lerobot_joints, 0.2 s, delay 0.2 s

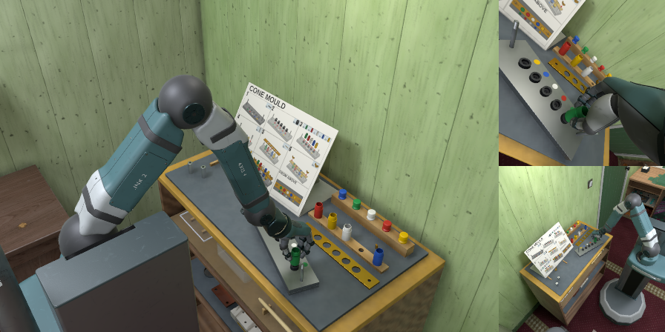R joints 103 35 126 -17 -8, -36 -475 945, -8 3 -100, -11 -99 -2, 18, tips 15 30 124, 24 63 125, 6 63 125. Torso joints 740. Base. Camera -685 149 1918, 64 -47 -60, -60 -80 -1
{"j1.pos": 102.6, "j2.pos": 35.1, "j3.pos": 126.2, "j4.pos": -17.5, "j5.pos": -7.8, "grip.pos": 19, "thumb_x.pos": 15.2, "thumb_y.pos": 29.9, "thumb_z.pos": 123.9, "index_x.pos": 23.9, "index_y.pos": 63.4, "index_z.pos": 125.1, "middle_x.pos": 5.7, "middle_y.pos": 62.6, "middle_z.pos": 125.2, "t1.pos": 740.5, "forward.pos": 0.0, "left.pos": 0.0, "turn_left.pos": 0.0}

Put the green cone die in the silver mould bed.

{"j1.pos": 102.5, "j2.pos": 35.5, "j3.pos": 126.3, "j4.pos": -18.4, "j5.pos": -9.2, "grip.pos": 3, "thumb_x.pos": 15.4, "thumb_y.pos": 40.9, "thumb_z.pos": 120.9, "index_x.pos": 23.0, "index_y.pos": 57.9, "index_z.pos": 123.6, "middle_x.pos": 5.6, "middle_y.pos": 56.3, "middle_z.pos": 122.9, "t1.pos": 740.5, "forward.pos": 0.1, "left.pos": 0.0, "turn_left.pos": 0.0}
